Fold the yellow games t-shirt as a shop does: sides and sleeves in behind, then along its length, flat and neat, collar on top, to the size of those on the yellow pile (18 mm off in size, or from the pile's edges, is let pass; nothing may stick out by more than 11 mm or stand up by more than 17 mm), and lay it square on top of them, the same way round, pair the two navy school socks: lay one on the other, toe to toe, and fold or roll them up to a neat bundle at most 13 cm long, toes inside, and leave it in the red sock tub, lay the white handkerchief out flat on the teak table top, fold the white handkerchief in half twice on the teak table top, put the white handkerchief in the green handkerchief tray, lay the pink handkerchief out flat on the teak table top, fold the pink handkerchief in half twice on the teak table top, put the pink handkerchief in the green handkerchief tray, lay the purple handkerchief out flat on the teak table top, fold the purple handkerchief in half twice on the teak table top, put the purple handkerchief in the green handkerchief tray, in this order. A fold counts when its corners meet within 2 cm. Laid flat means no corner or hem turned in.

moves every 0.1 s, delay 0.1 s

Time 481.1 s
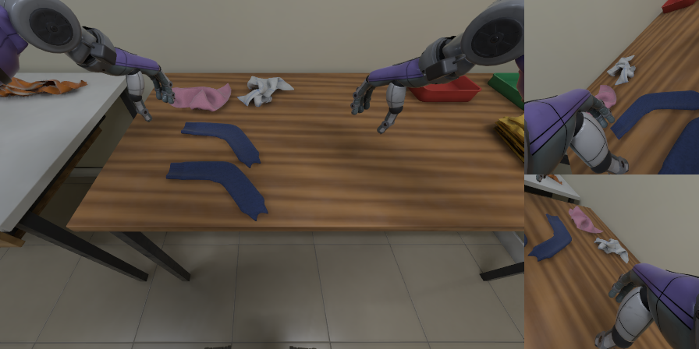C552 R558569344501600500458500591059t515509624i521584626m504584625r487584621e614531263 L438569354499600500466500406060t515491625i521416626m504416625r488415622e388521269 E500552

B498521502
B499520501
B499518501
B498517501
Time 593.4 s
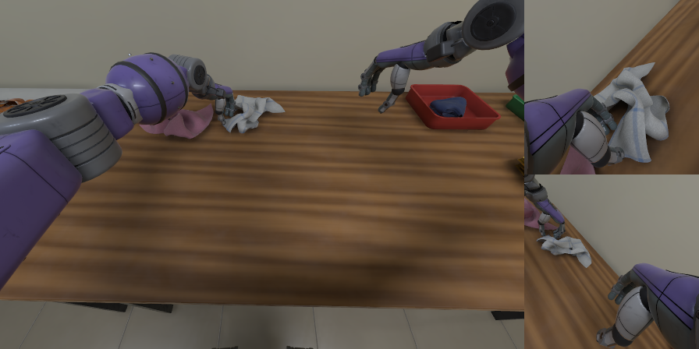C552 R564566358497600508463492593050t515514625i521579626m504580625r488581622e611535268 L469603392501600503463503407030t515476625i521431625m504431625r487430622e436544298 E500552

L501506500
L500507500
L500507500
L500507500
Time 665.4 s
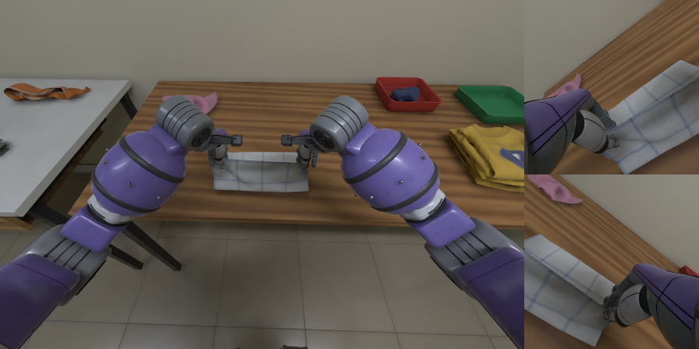C552 R527603340500600492502508600000t516545624i526549625m505550625r488544620e580580273 L472603341500600493498493400000t515457624i521444627m503447626r489455620e422584271 E500552

Rt503526487i494483492r500499500 Lt504472486i497521491m502510495
Rt504527486i494482491 Lt504471486i496521491m501511495
Rt504528486i496481491m501492496 Lt505470485i498523490m501511494
Rt505528485i497479490m501491495 Lt506469484
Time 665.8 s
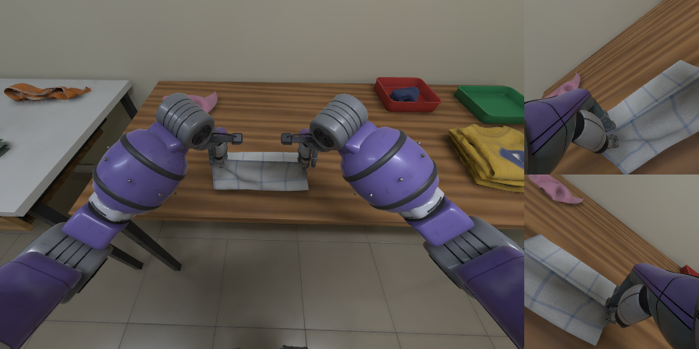C552 R527603340500600492502508600000t513546624i522550626m504549625r488543620e580580273 L472603341500600493498493400000t513457624i519444627m504448626r489455620e422584272 E500552

Rt505529484 Lt506468483i499524489m500512494r500501500
Rt506530483i497478489 Lt505467482i498525488
Rt506531483r500499499 Lt505466481m500512493
Rt506532482i497477488m501490494 Lt505466481i496525488r500501499
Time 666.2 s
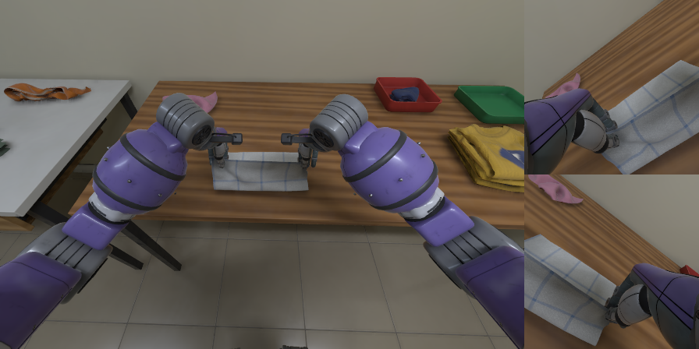C552 R527603340500600492502508600000t513546623i522550626m504549625r488543620e580581273 L472603341500600493498493400000t515457624i523445627m503449626r488456620e422584272 E500552

Rt506533481i497476488 Lt506465480i497526487m502512493r500501499
Rt507534480m502490494 Lt506464479i497527487
Ri497475487 Lt506463479
Rt507535479m503489494 Lt506463478i496528487
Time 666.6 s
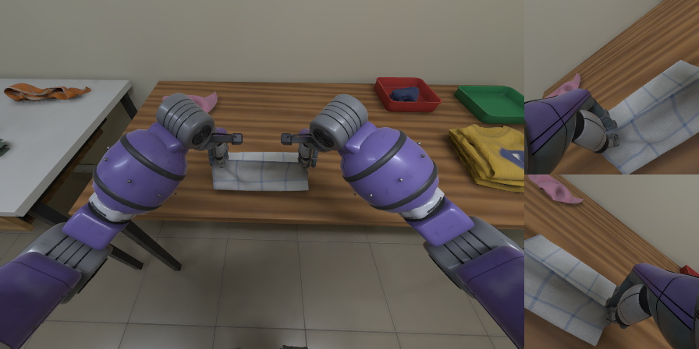C552 R527603340500600492502508600000t513546623i521550626m502549625r488542619e580581273 L472603341500600493498493400000t515456624i523445627m505449626r489457619e422584272 E500552

Rt508536478i496474486 Lt506462477i496529486m499513493
R501501504499500500500t508537477m502488493 L499501504498500500500t506461476i496529485r500501500
R501503512497500500500t506537476i495473485 L500503511496500500500t506460475i496530485
R501505520494500500500t506538475r501499500 L500505518494500500500t506459474i496530484m496513492
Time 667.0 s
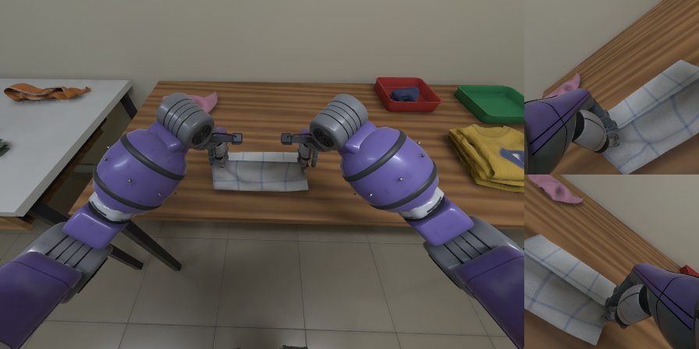C552 R527604341500600492502508600000t515546623i523550626m506550626r488542619e580580273 L472604341500600491498491400000t516456624i523444627m509449626r488457619e422583272 E500552

R501507524492500500500t507539474i495472484m501487492 L500506523493500500500t506459473i495531484m496514492r500501500
R501508527491500500500t508539474 L500508526491500500500t506458473
R501509528491500500500 L500510527490500501500
R501511529490501500500 L500511527490500501500
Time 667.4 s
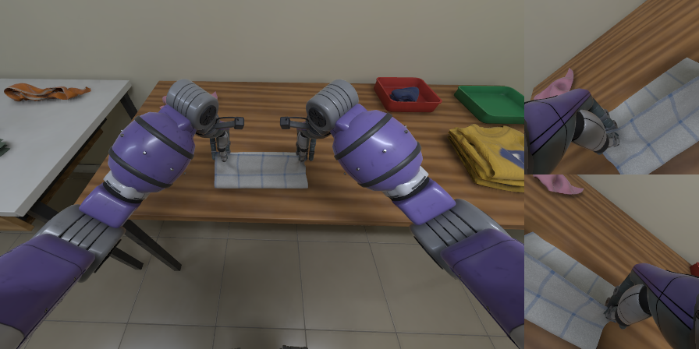C552 R527606350500598481502519598000t514547623i522550626m505550625r489541619e574577280 L472606350500598481498481402000t515456624i523444627m506448626r488458619e428579279 E500552

R501512528489501500500 L500512526490500500500
R501513525491500501500 L499513523491500500500
R501514522493500500500 L499513521493500500500m499515491
R501514519496500500500 L500513518496500500500
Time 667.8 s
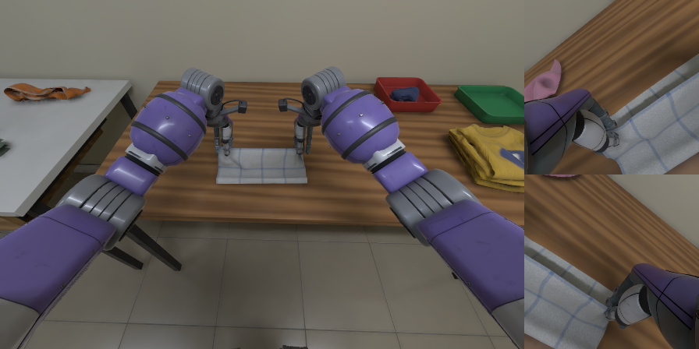C552 R527611361499594466502534594000t514548623i522550626m505551626r489541619e563569289 L472611360499594466498466406000t515455624i523444627m506448626r488459619e437571288 E500552

R501514517497500500500 L500514516497500501500
R501514515497500500500 L499514514497500501500
R501514513497500500500 L499514512497500500500
R501513511497500499500 L499513510497500500500
